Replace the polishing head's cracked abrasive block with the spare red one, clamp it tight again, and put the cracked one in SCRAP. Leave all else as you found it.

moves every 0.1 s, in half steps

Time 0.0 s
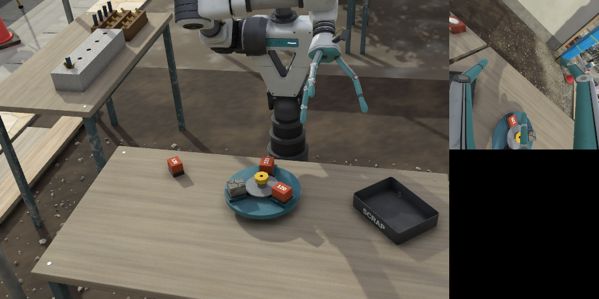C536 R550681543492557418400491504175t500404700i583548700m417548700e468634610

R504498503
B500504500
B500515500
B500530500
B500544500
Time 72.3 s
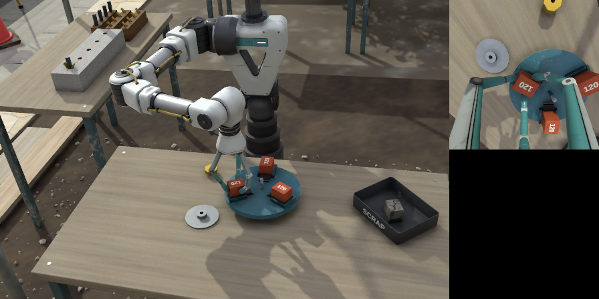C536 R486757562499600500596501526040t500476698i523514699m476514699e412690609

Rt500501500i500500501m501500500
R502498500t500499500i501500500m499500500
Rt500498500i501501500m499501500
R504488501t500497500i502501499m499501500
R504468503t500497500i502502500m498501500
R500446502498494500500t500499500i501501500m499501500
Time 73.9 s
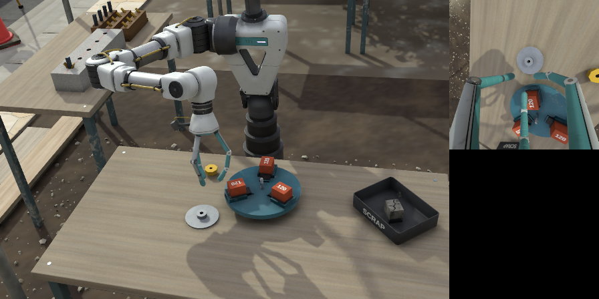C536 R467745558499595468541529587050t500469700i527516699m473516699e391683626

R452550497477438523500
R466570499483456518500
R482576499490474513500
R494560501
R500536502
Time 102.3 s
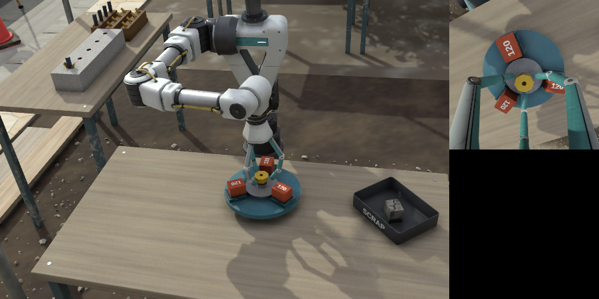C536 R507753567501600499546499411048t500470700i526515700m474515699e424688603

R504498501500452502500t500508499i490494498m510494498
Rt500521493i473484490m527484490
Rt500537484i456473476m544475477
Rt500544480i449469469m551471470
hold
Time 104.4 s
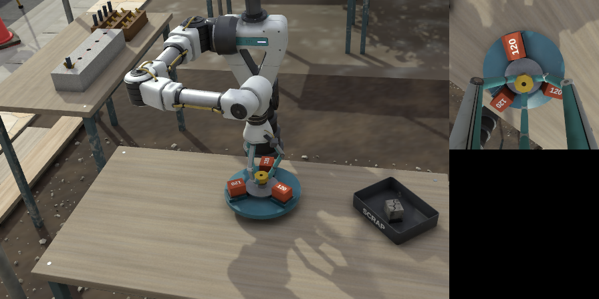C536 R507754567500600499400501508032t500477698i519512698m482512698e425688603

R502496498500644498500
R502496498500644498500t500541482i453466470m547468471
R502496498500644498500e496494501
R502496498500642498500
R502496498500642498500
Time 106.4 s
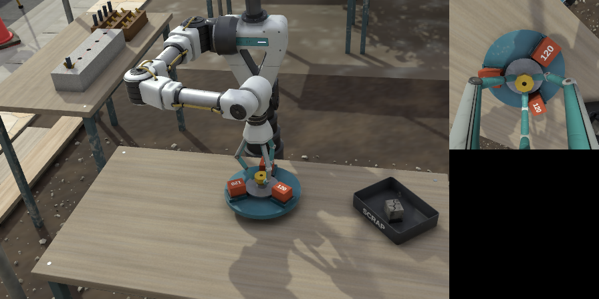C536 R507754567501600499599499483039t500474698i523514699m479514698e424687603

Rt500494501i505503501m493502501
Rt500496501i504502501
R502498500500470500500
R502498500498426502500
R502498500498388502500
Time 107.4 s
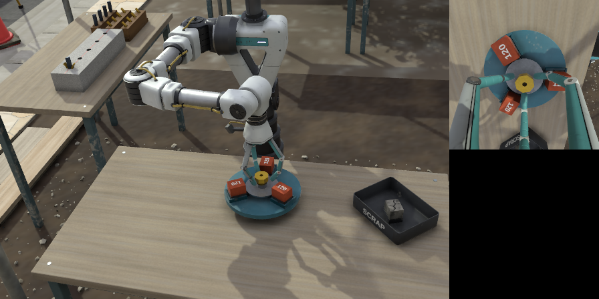C536 R507754567501600499562500578050t500469699i527516699m472516699e424687603

R502498500498358502500
R504498501498358502500
R504498501497358504500
R504498503497358504500
R502498502498358502500
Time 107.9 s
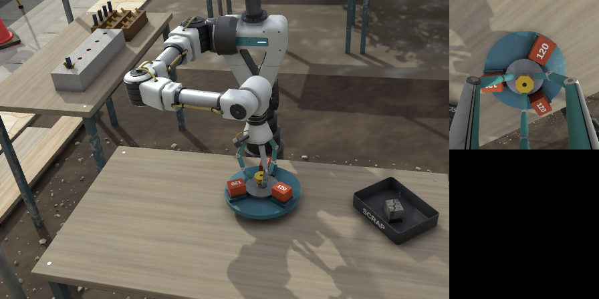C536 R507754567501600499469502595050t500469699i527516699m472516699e425688603

R502498502500358502500
R502498502500358502500
R502498500498358502500
R504498501498358502500
R502498500498358502500
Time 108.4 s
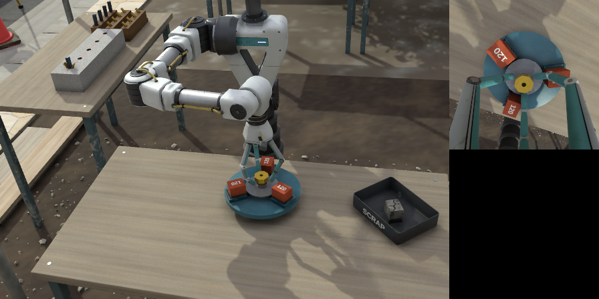C536 R507754567501600499404501527050t500469699i527516699m472516699e425688603

R502498502498358502500
R502498502500358502500
R502498502500358502500
R502498502500358502500
R504498501498358502500
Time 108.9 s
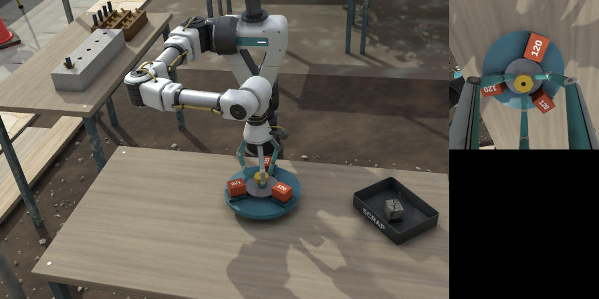C536 R507754567501600499424500435050t500469699i527516699m472516699e425688603

R504498501498358502500
R502498500498358502500
R502498502498358502500
R502498502500358502500
R502498502500360502500i499499500m501499500
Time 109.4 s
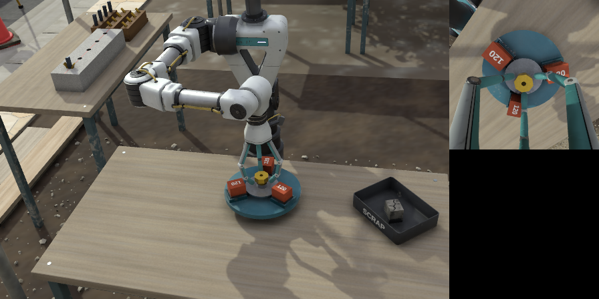C536 R507754567501600499511498401050t500469699i527516699m472516699e424688603

R502498502500384502500t500506500i494497500m505496500
R504498501500416502500t500511500i490494500m510494500
R502498502500452500500t500501500i498499500m502499500
Rt500512497i483490495m517491495
R502498500500492500500t500525491i469480486m531482486
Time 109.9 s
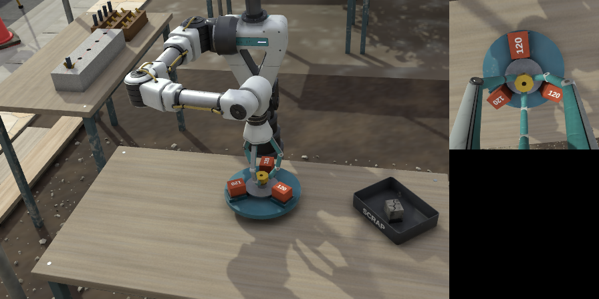C536 R507754567501600499563499422037t500475699i521513699m479512699e425689603

Rt500526491i468480485m532482486
Rt500528490i464477483m535479484
Rt500529489i462476481m536478482
Rt500530489m537477482
Rt500531488i460475480m538477481
R502496502500530500500t500532488i460474479m539476480
R502496502500574500500t500533487i459473478m540475479
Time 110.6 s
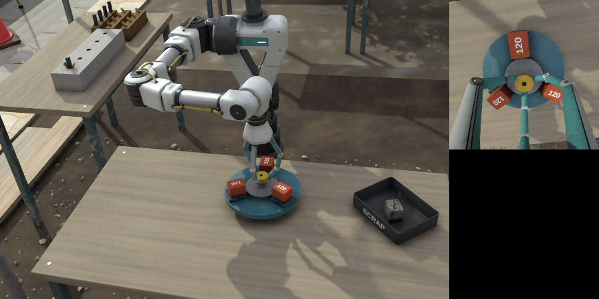C536 R507754567501600499562499421033t500477698i519513699m481512698e425689603

R502498502500612500500t500534487i458473477m541474479e500494500
R502498502500632500500t500534486i457472476m541474478
R504496501500638498500t500535486i456472475m542473477
R504496501500642498500t500536485i455471474m543472476
R504496501500642498500t500537485i454471474m544472475
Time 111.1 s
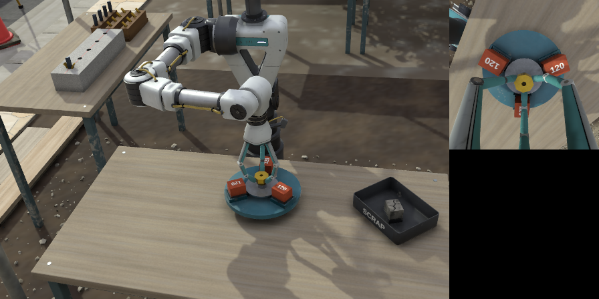C536 R507754567501600499472499404032t500477698i519513698m481511698e424688603

R504496501502642498500t500541482i451469470m548470471
R504496501502642498500
R504496501500642498500i451468470
R504496501500642498500
R504496501500642498500
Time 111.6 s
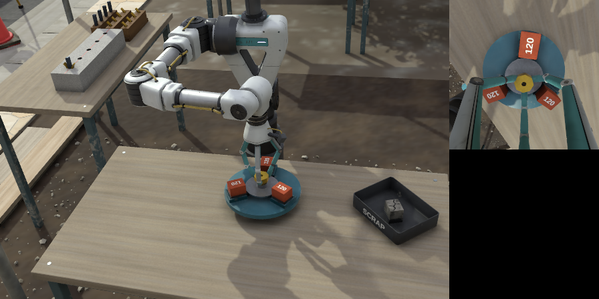C536 R507754567501600499405500470032t500477698i518513698m481512698e425688603

R502496498500642498500
R502496498500644498500
R502496498500644498500
R502496498500644498500i452467470m549470471
R502496498500642498500e496496501
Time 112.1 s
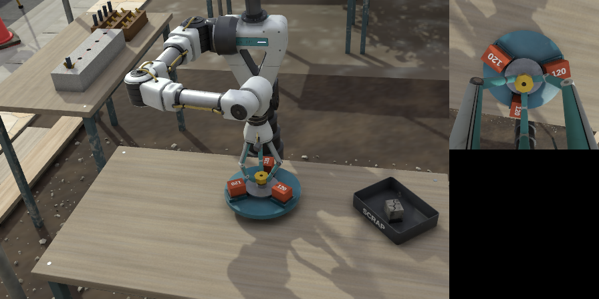C536 R507754567501600499422501563032t500477698i518513698m481512698e425688603

R502496498500642498500
R502496498500642498500
R500496498500642498500
R500496498500642498500
R500496498500644498500
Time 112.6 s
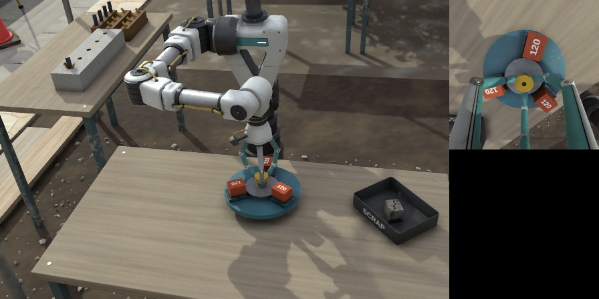C536 R507754567501600500508500600032t500477698i518513698m481512698e425687603

R500496498500644500500t500540483i452466470m548469471
R500496500500644500500
R500496500500642500500
R500496500500642500500
R500496500500642498500
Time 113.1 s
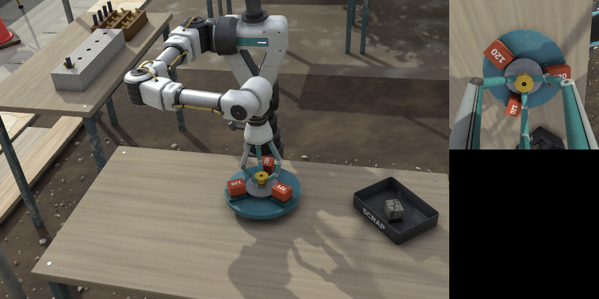C536 R507754567501600499588499548032t500477698i519513698m482512698e425687603

R500496500500642500500t500536485i456469474m544471475
R500496500500618500500t500517495i479485492m521486492
R500496500500586500500t500499500i500500501m500500501
R500496500500550500500i501501500m499501500
Rt500499500m498501500
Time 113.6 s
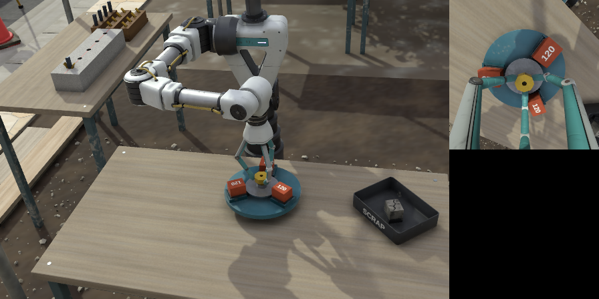C536 R507754567501600499599499484037t500475698i522514699m480514699e424687603

R502498502t500499500i500501499m498500499
Rt500496500i501501500m497500500
Rt500494501i505502500m494502500
Ri505502500
R502500502500486500500i504501500
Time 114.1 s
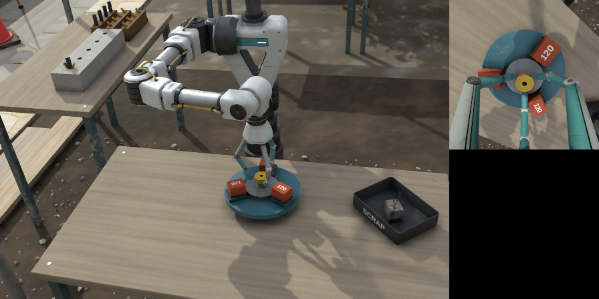C536 R507754567501600499598499482049t500469699i527516699m474516699e424687603

R502500502500448500500m498500501
R502498502498410502500
R502498500498380502500
R504498501498368502500t500499501
R504498501498364502500
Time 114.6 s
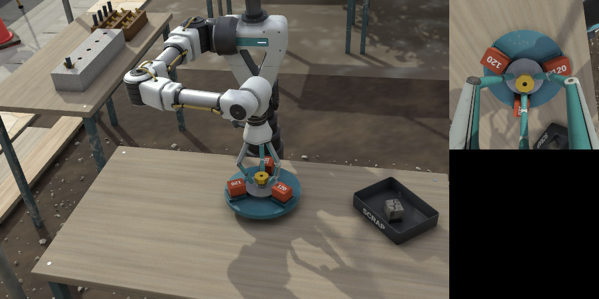C536 R507754567501600499588499547051t500468699i527516699m472516700e424687603

R504498503498362502500
R502498502498362502500
R502498502498362502500
R502498502500362502500
R502498500498362502500
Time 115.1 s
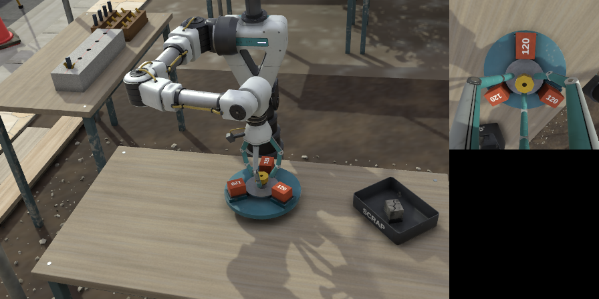C536 R507754567501600499513501599051t500468700i527516699m472516700e424688603

R502498500498362502500
R502498500498362502500
R502498502498362502500e500494500
R504498503498372502500t500505500i498498501m504498500
R504496503498402502500t500510500i493495501m509495500
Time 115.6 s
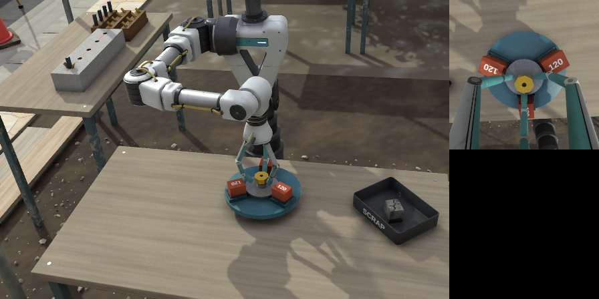C536 R507754567501600499429502570047t500471700i526515700m474515700e424687603

R502498502500436502500t500511500i490494501m510494500
R502498502500466502500t500509498i489494497m511494497
Rt500521492i475485489m527485489
Rt500529488i466480483m537480482
Rt500529489i466480484m538480482
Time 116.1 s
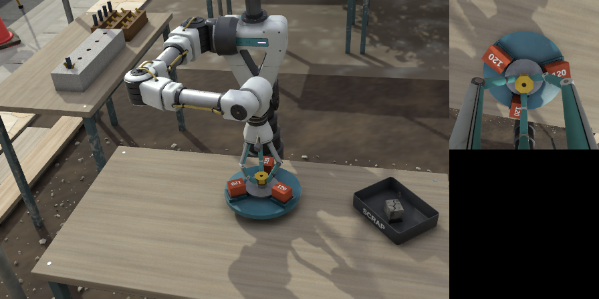C536 R507754567501600499415501553033t500478698i520511699m479512699e425687603

Rt500535485i458476478m546475476
R502496502500502500500t500541481i451473471m553470469
R502496502500530500500i450473471m553469468
R502496502500572498500
R500496502500608498500t500540482i449474471
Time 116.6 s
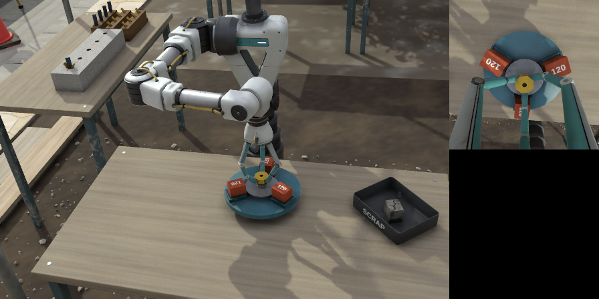C536 R507754567501600499428501570032t500479698i521509699m481513699e425687603

R500496502500628498500
R502496502500636498500
R502496502500638498500i448475471m551466468
R502496502500638498500
R502496502500638498500
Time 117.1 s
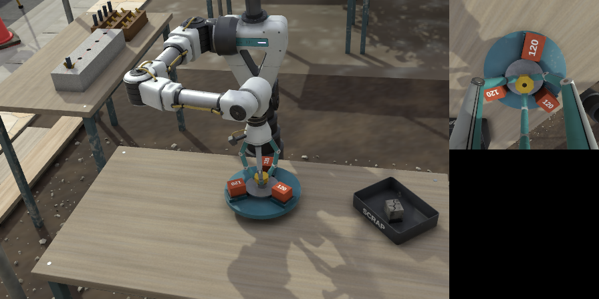C536 R507754567501600499513501599032t500479698i520510699m480513699e424687603

R504496503500638498500i448476471
R504496503502638498500
R504496501502638498500
R504496501502638498500
R506496501500638500500
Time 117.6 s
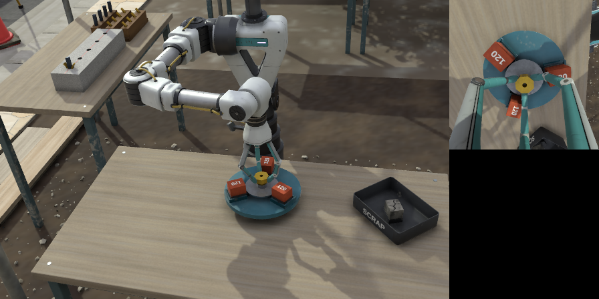C536 R506754567501600499588499547032t500479697i520510699m480513699e424687603

R506496501500636500500t500536485i452477475m547468472
R506496499500614500500t500517495i476490492m523484491
R504496499500582500500t500500499i500500501m500500501
R504496499500548500500t500499500i501501500m499501500
Rt500499500i501501500m498501500
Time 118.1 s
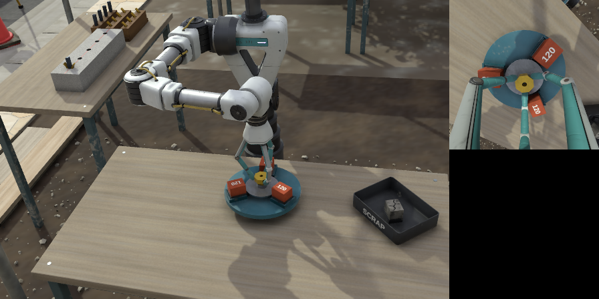C536 R507754567501600499599499485037t500476698i524510700m479514700e425687603

Rt500499500i500502499m498501499
Rt500498500i501503500m497502500
Rt500494501i503505500m495502500
Rt500492501i504505500
Rt500495501i503503500
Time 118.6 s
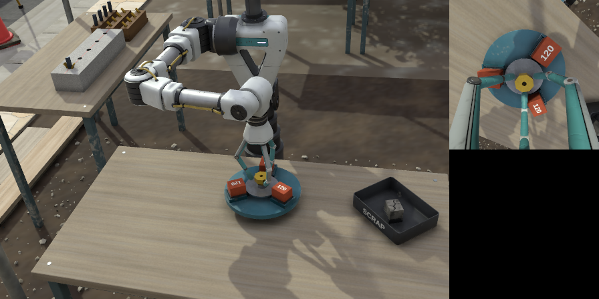C536 R507754567501600499599499483050t500469699i528516699m474516699e425687602

R502498502500490500500i501501500m498500500
R502498502498454500500
R502498502498414500500
R502498500498384502500
R502498500498370502500
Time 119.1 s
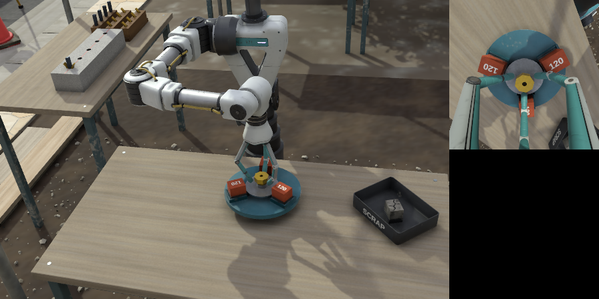C536 R507754567501600499596499528051t500468699i528516699m472516699e424687603

R502498500498366502500
R502498502500364502500
R502498502500362502500
R502498502498362502500
R504498503498362502500
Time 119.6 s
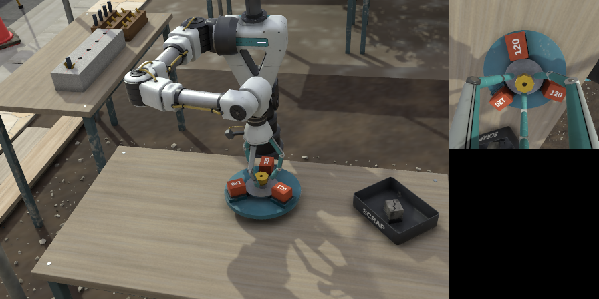C536 R507754567501600499534500594051t500468699i528516699m472516699e424688603

R502498502498364502500
R502498500498364502500
R502498500498364502500
R502498500498364502500
R502498502498364502500
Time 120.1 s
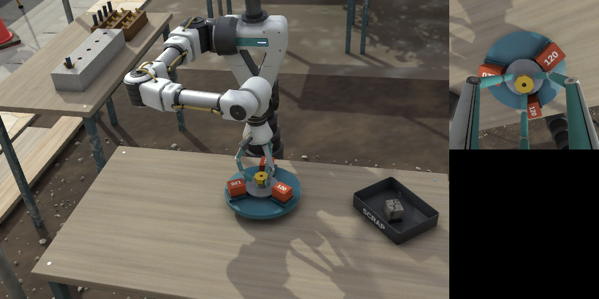C536 R507754567501600499444502583051t500468699i528516699m472516699e424688603

R504498503498362502500
R504498503498370502500t500503500i497498500m503498500
R504498503500398502500t500508500i492496500m508496500
R502498500500432502500t500511500i490494500m510494500
R502498500500464500500t500506499i492495498m508495498
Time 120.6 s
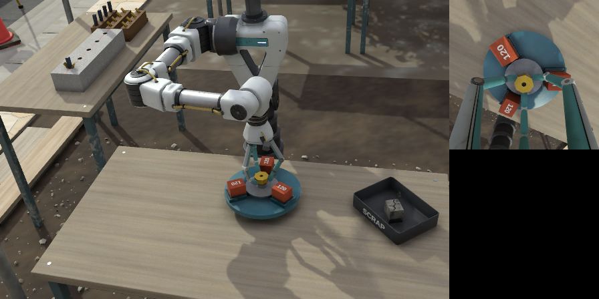C536 R507754567501600499403501524037t500476700i521513700m478513700e425688603

Rt500518494i477486491m524486490
Rt500531487i462476480m541477479
Rt500536484i457473476m547475475
Rt500538483i455471474m549473473
Rt500540482i453469472m551471470
Rt500539483m551470470
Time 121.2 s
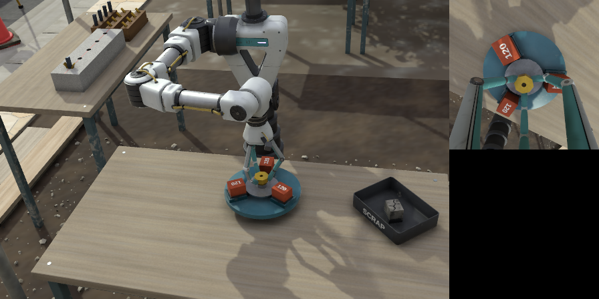C536 R507755567501600499402501520032t500478697i518513698m480512698e425689603

hold
R502494502i453468472
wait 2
R502494500500542500500e498492502
R502494500500586500500
R500494500500622500500
R500494500500636498500
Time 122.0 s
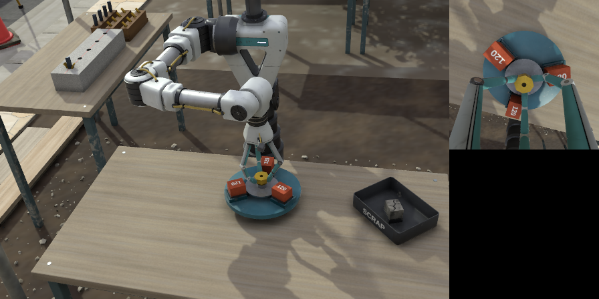C536 R507754567501600499415501552032t500478697i519512698m480513698e425687603

R500494500500642498500
R502494500500644498500
R502494500500644498500
R502494500500642498500i453468471m549468470
R500494500500634498500
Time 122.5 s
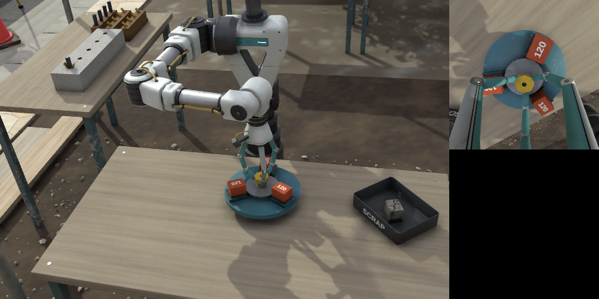C536 R507755567501600499495501600032t500478697i521510698m483515698e425687603

R500494500500626498500i450471471m545465471
R500494500500612498500
R500494500500600500500
R500494500500588500500i449472471m544464471
R498494500500580500500i448474471m543463471
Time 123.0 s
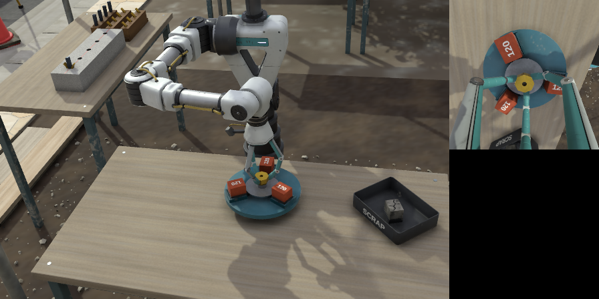C536 R507755567501600499565500576033t500478697i523508698m485516698e425687603

R498494502500572500500i446476471m541461472
R498494502500562500500
R498494502500544500500i444479471m538459472
Ri443480471m537457472
Ri442482471m535455472
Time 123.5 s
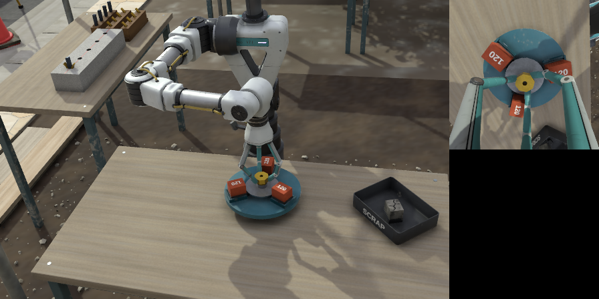C536 R507755566501600499588500547033t500478697i525506698m488517698e425687603

hold
Rt501539483i441483470m535453471
hold
R497494504500502500500t500520493i469488489m521475488
R497494504500496500500t500501500i500499500m501500500
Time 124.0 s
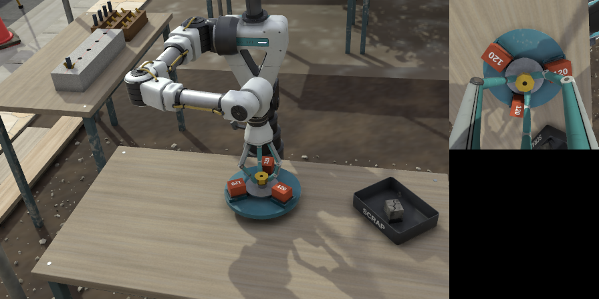C536 R507755566501600499588500547033t500478697i525507698m487517698e425687603

R497494504500494500500t500499500i501500500m499501500
R497494504500494500500t500499500i501501500
R499482504500498500500t500498500i501500500m499499500
R502460502500502500500t500498500i502501500m499499499
R501430504496506499500t500494500i504503500m494500499
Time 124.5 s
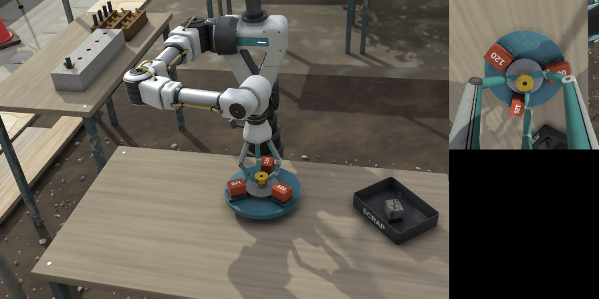C536 R506752567501600499587499549041t500475698i527508699m483521699e424686603

R500404512486508496500t500488501i508509501m484502500
R494384525469508490500t500482502i511512501m480504501
R488374543448506481500t500485501i510511500m483504501
R485380550439504477500i506507500e402440563
R485400550440502480500t500497500m496501500e408448564
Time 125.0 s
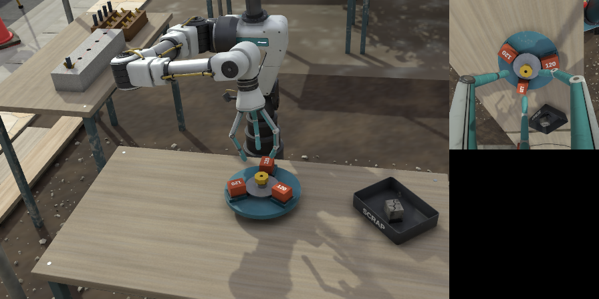C536 R505730570509597476590503544077t500455699i540522699m462524699e414675609

R491432539456500484500m498500500
R497462522
hold
hold
hold
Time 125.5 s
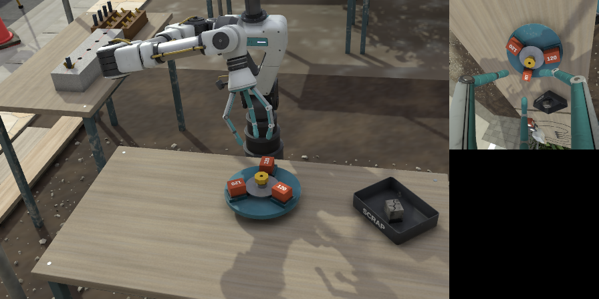C536 R504721574516589458590504544079t500454699i540523699m460524699e406670615

hold
hold
hold
hold
R504500503
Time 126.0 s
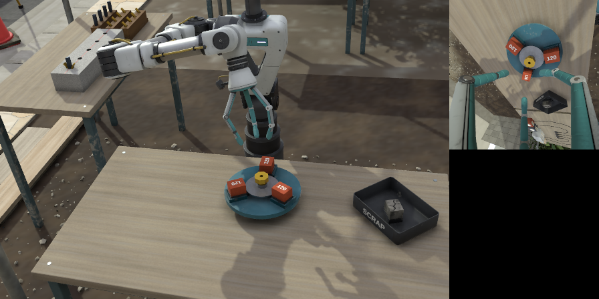C536 R504721574516589458590504544079t500454699i540523699m460524699e406670615

hold
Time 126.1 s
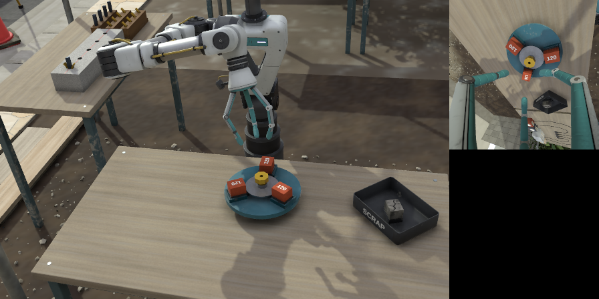C536 R504721574516589458590504544079t500454699i540523699m460524699e406670615

hold
R502500500
done
